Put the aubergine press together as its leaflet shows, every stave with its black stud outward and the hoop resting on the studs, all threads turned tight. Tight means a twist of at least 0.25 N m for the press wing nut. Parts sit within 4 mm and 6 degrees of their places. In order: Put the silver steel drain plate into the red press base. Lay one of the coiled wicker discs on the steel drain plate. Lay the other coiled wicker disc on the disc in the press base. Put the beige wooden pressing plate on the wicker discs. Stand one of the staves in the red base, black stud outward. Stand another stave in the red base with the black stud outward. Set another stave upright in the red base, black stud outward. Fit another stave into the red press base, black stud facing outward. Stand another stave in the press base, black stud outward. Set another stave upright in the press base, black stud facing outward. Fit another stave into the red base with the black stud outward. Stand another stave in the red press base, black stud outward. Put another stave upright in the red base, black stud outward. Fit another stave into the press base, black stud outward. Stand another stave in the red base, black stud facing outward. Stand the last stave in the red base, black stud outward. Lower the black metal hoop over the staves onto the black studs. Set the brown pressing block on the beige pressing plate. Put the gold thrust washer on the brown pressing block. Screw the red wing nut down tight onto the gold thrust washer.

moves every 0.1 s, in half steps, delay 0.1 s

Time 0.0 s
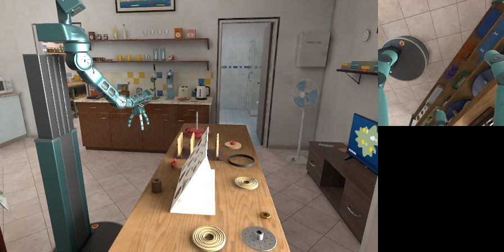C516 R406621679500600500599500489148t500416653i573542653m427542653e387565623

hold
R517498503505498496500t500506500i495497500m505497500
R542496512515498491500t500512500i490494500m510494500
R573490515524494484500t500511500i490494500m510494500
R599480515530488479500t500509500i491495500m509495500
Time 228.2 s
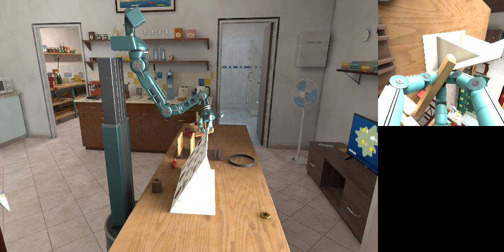C516 R528606603495553415455423455011t500484651i511506652m489507652e461585646

R507478526445438550500
R507478526444440552500
R506480528444444555500
R508480529444446555500
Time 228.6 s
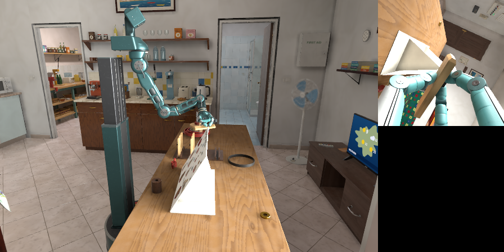C516 R530600607519522404499403478011t500484651i511506652m489507652e457587651

R508480529443448556500
R509480531441448560500
R509482534439452559500
R510482537439456559500
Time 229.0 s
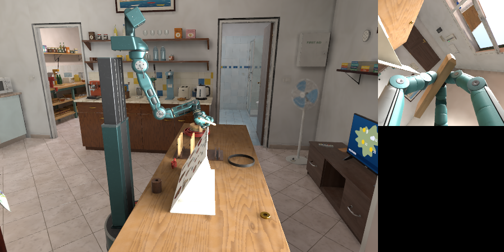C516 R533596614551498414540412526011t500484651i511506652m489507652e448591654

R508484540438460560500
R508486543436462561500
R506488546433464562500
R506490551431468561500
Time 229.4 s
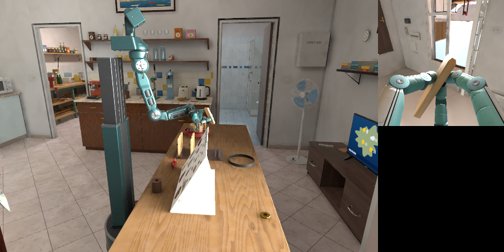C516 R535592625579492440555466576011t500484651i511506652m489507652e437594653

R502494553429472560500
R501498558428474558500
R499500561426476557500
R497502564424478556500
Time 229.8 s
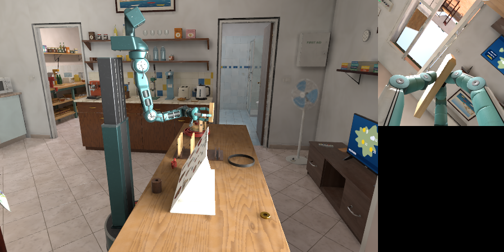C516 R536591638591504458539533586011t500484651i511506652m489507652e430595652

R492504568421482554500
R490508572419484550500
R487514572418486548500
R485516576416486547500m537480465
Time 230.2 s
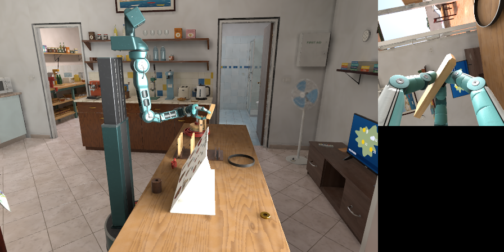C516 R534593653591516463506585553011t500484651i511506652m489507652e426595651

R483520576414486543500
R478524576412488539500
R474528576412488534500
R472532579411488532500
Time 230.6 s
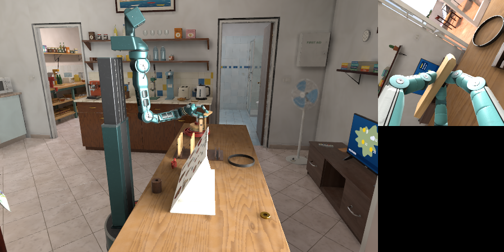C516 R530598670589518459476597491011t500484651i511506652m489507652e423595650

R468538577409486528500
R466540576409484525500
R463544574408482522500
R460550574408480518500
